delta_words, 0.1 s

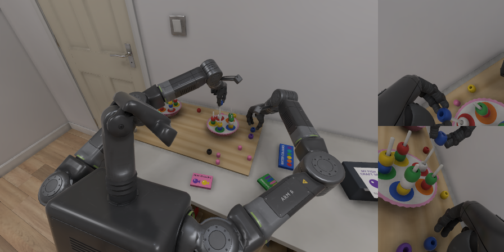R 272 592 697, 0 100 0, -42 0 91, 29, tips 15 25 124, 23 69 126, 6 69 126, -10 41 66, -21 39 59. L 117 498 768, 0 100 0, -40 0 -92, 17, tips 15 -31 124, 24 -63 125, 6 -63 125, -10 -43 57, -22 -41 52. Base. Camera 1403, -4 64 77, 100 7 0

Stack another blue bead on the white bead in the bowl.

R down 4 open 1t500500500m500500500r500500500l500500500 L down 4 near 1 close 14t500497499i500501499m500501500r500500502l501501501 B500500500
